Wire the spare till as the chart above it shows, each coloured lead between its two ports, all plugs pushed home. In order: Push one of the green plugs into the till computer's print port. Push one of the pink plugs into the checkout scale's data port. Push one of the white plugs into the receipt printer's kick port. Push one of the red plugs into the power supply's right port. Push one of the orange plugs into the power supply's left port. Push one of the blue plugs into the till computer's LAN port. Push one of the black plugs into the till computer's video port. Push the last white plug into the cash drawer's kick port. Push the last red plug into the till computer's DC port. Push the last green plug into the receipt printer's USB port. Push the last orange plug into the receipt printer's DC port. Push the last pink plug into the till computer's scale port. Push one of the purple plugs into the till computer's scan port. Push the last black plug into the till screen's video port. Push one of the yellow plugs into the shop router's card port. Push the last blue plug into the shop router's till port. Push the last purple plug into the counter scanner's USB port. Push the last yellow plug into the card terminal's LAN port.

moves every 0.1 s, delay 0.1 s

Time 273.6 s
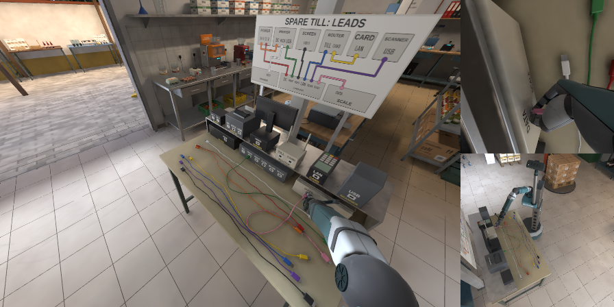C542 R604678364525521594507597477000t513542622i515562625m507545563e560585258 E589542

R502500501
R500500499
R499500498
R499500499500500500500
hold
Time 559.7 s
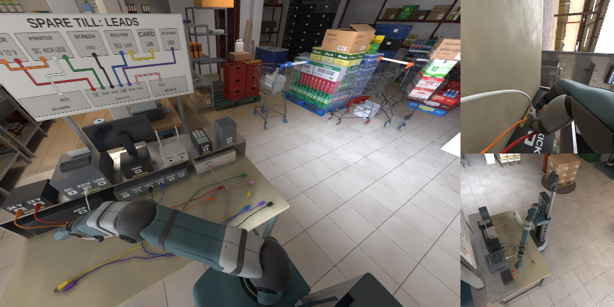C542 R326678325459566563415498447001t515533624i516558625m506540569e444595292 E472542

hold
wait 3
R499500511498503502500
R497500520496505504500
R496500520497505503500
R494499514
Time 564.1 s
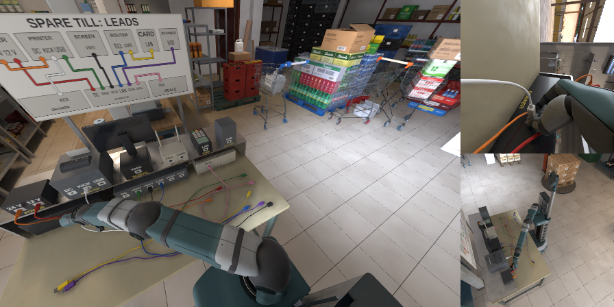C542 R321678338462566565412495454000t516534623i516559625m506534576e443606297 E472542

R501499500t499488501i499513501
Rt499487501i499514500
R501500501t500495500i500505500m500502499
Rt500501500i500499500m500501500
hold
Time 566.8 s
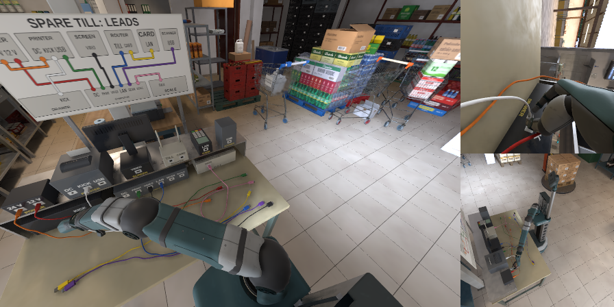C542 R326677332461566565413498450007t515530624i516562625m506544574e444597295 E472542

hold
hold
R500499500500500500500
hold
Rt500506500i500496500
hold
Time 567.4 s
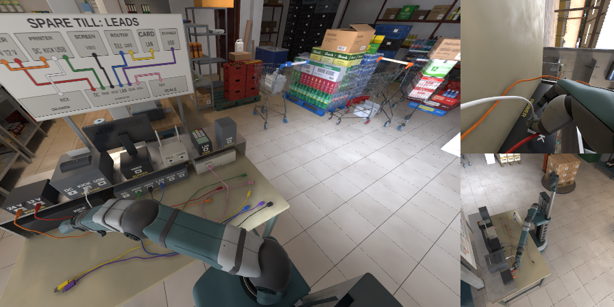C542 R325679332461566565414499450008t515530624i516563625m506544575e444599295 E472542

Ri500495500
Rt500505500i500495500
Rt500505500i500495500
Rt500500499i501495500
Rt500502499i500497499
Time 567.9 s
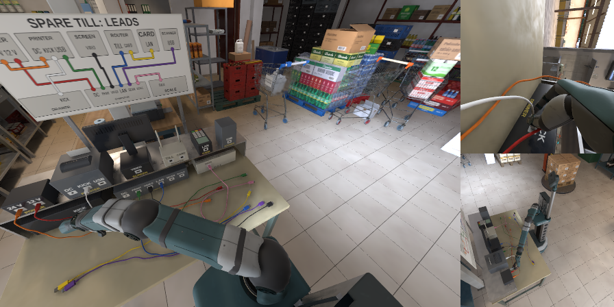C542 R325679332461566565414499450000t515537625i516558626m506544575e444599295 E472542

Rt500507498i501493498m500500499
Rt500511497i501491497m500500497
Rt501512497i502490497
Rt500508498i501493498m500500497
Rt500506498i501495498m500500497
Rt500507498i501494498m500500497
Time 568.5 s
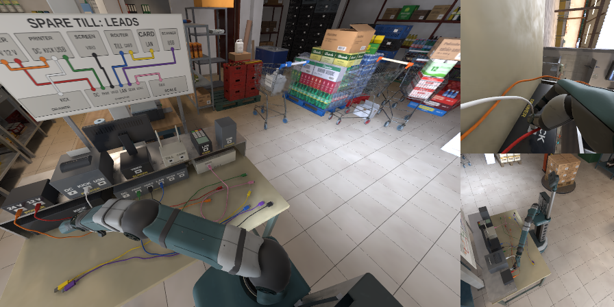C542 R325679332461566565414499450000t516538625i516555626m506544571e444599295 E472542

Rm500500497
Rm500500497
Rm500500497
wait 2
Rt500510497i501491497m500501499
Rt500511497i501490497m500501498
Rt501512496i502489496
Rt501514495i502487495m500500498
Rt501516494i503484494m500500498
Rt500511496i501490496
Rt501512496i502489496m499498502
hold
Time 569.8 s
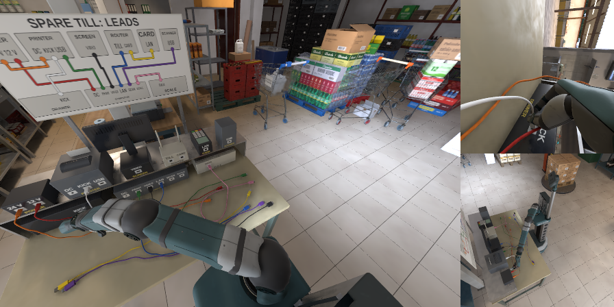C542 R325679332461566565414499450000t516539624i517555626m506545563e444599295 E472542

hold
Rm500498502
Rm500498502
Rm500498502
Rm500498502
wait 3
R499500504
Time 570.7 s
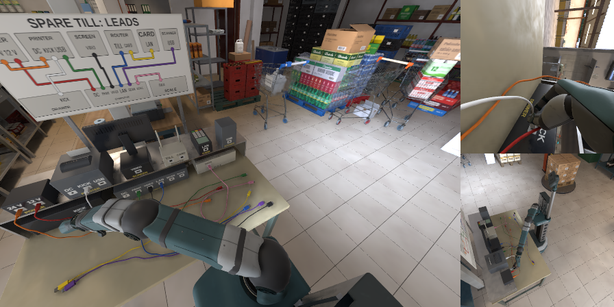C542 R325679332461566565414499450000t516539625i517555626m506540569e444599295 E472542

R498500508500501500500
R498499511
R498500512500501500500m500498502
R497500513
R498500513500501500500m500498502
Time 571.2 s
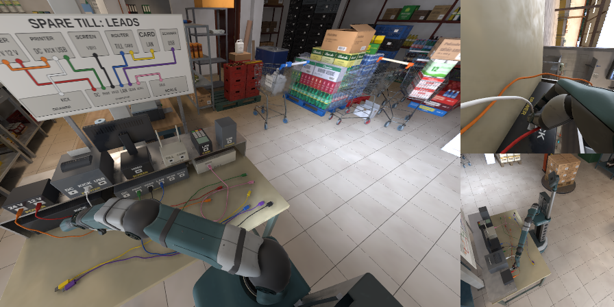C542 R325679334462566565413499451000t516539625i517555626m506539570e444600296 E472542

R498500514i501492497m500498503
R498500515
R498500515500501501500m500498503
hold
hold
hold
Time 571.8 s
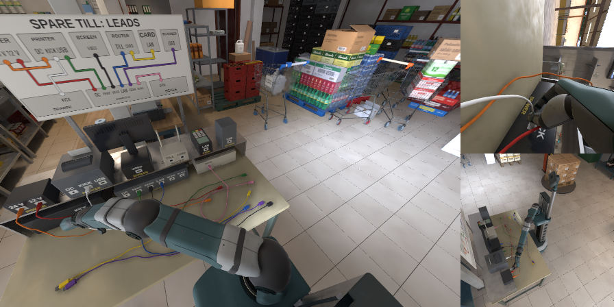C542 R324678335463566565413499451000t518540624i518556626m506535574e443601297 E472542

hold
R499500508
R500501503501500501500
R500501499501499500500
R501500499
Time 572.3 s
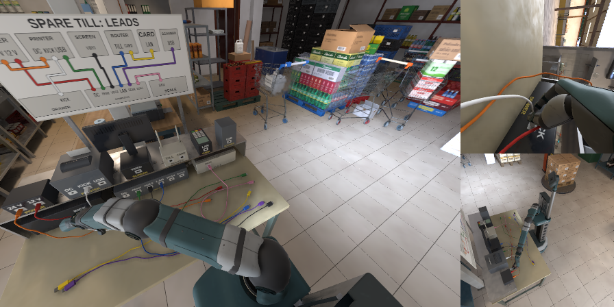C542 R325678333462566565413499450000t517540624i518557626m506535575e444600296 E472542

R501500499500500500500m500499501
R501500498
hold
hold
Rt499493500i498504499m500506500
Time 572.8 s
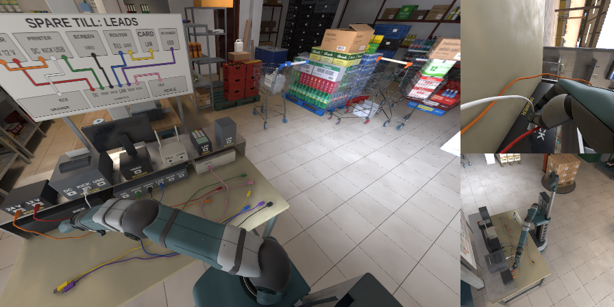C542 R325679332461566565414499450000t516540624i517557626m506535575e444599295 E472542

Rt499481500i498514499
Rt499479499i497516498
R501500501t500486500i499511500m501502500
R501500503t500497500i500502500m500502500
Rt500503501m500502500
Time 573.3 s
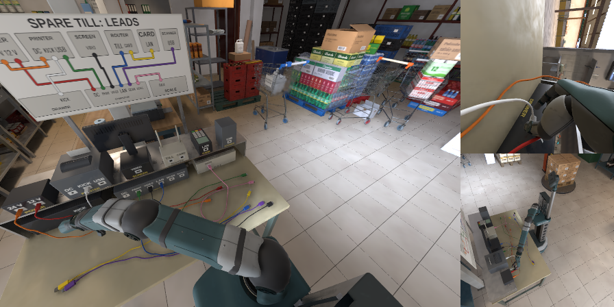C542 R325679332461566565414499450019t515522624i515571624m506540575e444599295 E472542

hold
Rt500502500m500502500
R500499499
R503496497m500501499
R506492495
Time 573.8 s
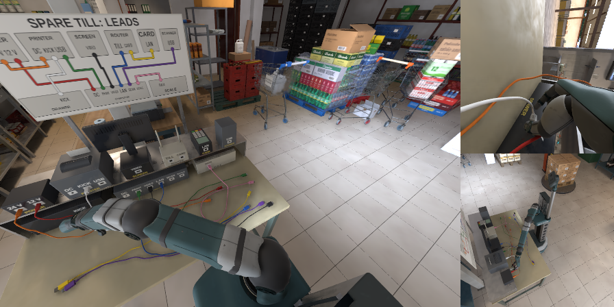C542 R325678333462566565413499450017t515525624i515570625m506543575e444599295 E472542

R508487492
R509484490499499500500
R510483490
R510484491
R506490494
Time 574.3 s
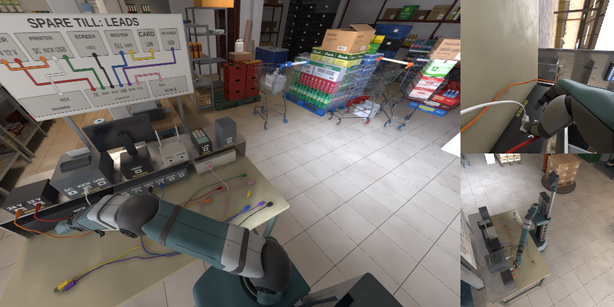C542 R329672328461566564414498449017t515525624i515569625m506543574e447589294 E472542

hold
hold
hold
hold
R507495489500499500500t500502500i500498500
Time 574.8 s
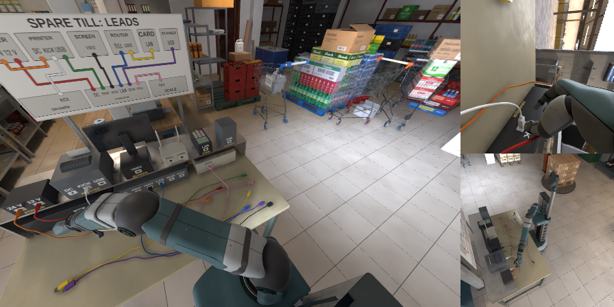C542 R330669327461566564414498449017t515525624i515569625m506543574e448586293 E472542

R514490477500497500500t501507498i501495499m500500499
R520486467500496500500t500501500i500498500m500501500
R525485462498496500500t501508498i501493499m500500499
R531485462496498500500t499498501i499501501m500500501
R537486465494499500500t500506499i500494499m500500499
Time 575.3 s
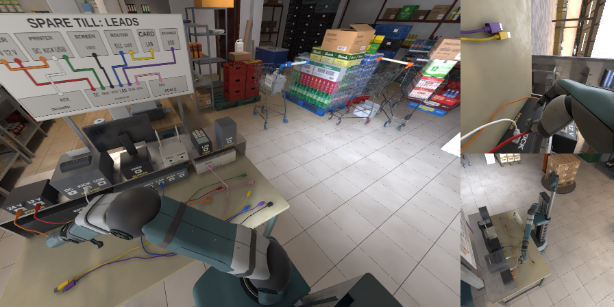C542 R340663312457567560417497444009t516530623i516565624m506543573e453574287 E472542

R543488473491502499500t499496501i499503501m500500501
R547491482489505498500
R550494497488509498500t500495501
R550497511488511498500
R548499522489513498500
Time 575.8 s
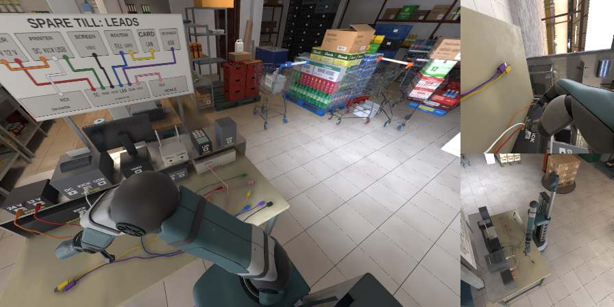C542 R364659302462577551413489453013t515527624i515567625m506543574e466556283 E472542

R546501529490514497500
R545501533490515497500
R544501535491515498500
R543502536492515498500
R543502536492516498500
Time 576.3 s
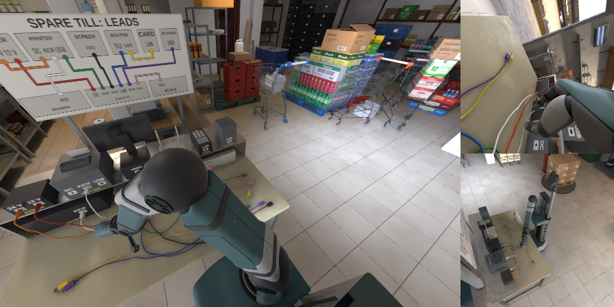C542 R388659316476587544404485478014t515526624i515567625m506543574e479547287 E472542

R544502536492516498500
R545501536493516499500
R545501536493516499500
R544502536493517499500
R544502536494517498500
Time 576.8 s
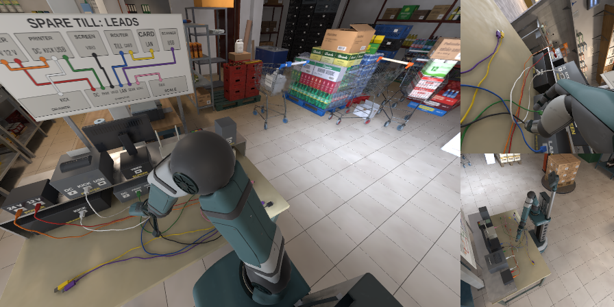C542 R412660333490593537401486509014t515526624i515567625m506543574e490543291 E472542

R545502536494517498500
R546502536495517499500
R546501537495517499500
R546502537495518499500
R546502537495518499500
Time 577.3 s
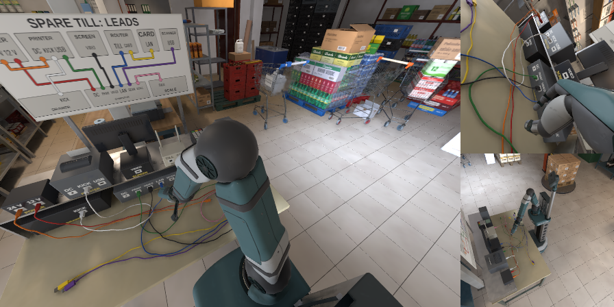C542 R435662349501596528409489540014t515526624i515567625m506543574e499540295 E472542

R546502537496518499500
R547502536496518499500
R547502536496518500500
R548502536496518500500
R548502537496518500500
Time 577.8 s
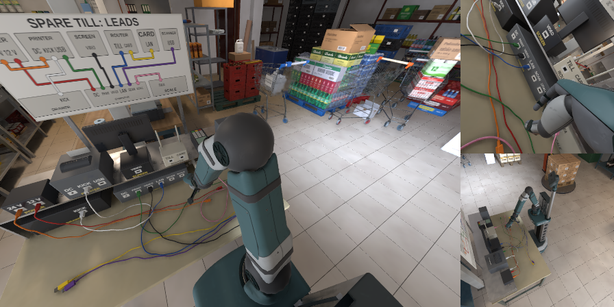C542 R458663366508598518426494567014t515526624i515567625m506543574e506539299 E472542

R547501536496517500500
R544501533496516500500
R540502529496514500500
R533501524497512500500
R526501518498509500500
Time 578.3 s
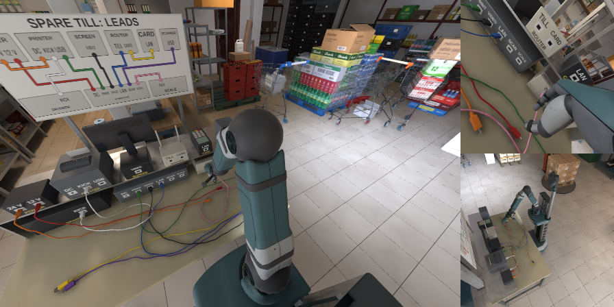C542 R479664381510599507448499586014t515526624i515567625m506543574e511540305 E472542

R516500511
hold
hold
hold
hold
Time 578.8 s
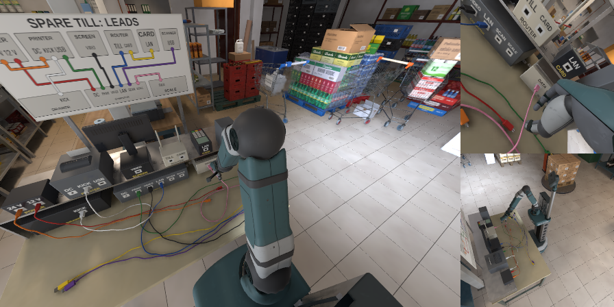C542 R484664385511599505453500588014t515526624i515567625m506543574e513541307 E472542

hold
hold
R494511498500500501500
R487523496499500502500
R482531495499500503500
R481533495499499503500
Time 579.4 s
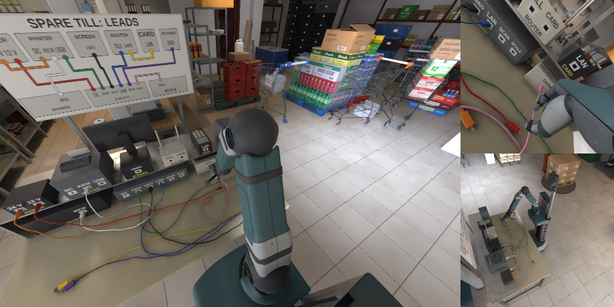C542 R481670384509600504453500588014t515526624i515567625m506543574e511543311 E472542

R485531495
R490526496500500502500
R495520497500500501500
R498516498
R499512500
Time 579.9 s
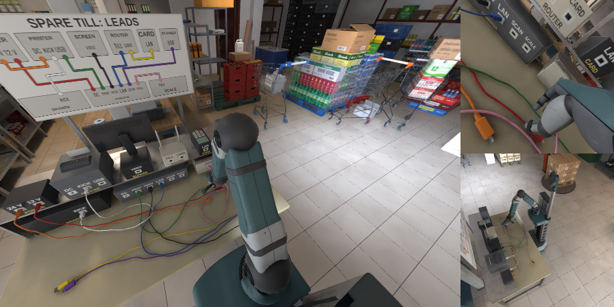C542 R475684382506600504452500588014t515526624i515567625m506543574e504551322 E472542

R500509500
R502505497
R505502494
R508500494
R510500495500501499500
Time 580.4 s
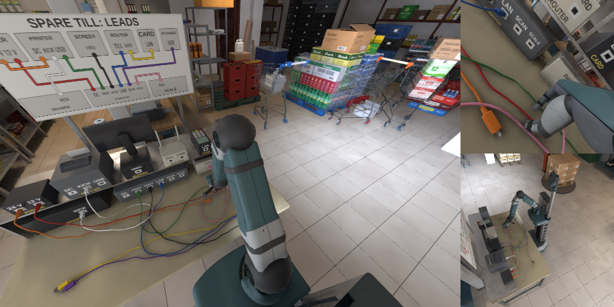C542 R476687380506600504452500588014t515526624i515567625m506543574e503553324 E472542

R512500499
R513500503501500498500
R513500507501500498500
R512500508501501498500
R510500507
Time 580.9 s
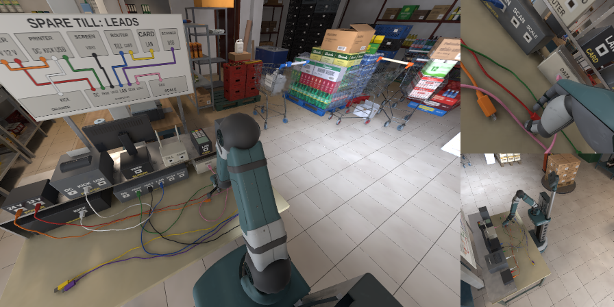C542 R482687381509599505454500589014t515526624i515567625m506543574e505553325 E472542

R508500506
R505500504500500499500
hold
R501500500
hold
hold
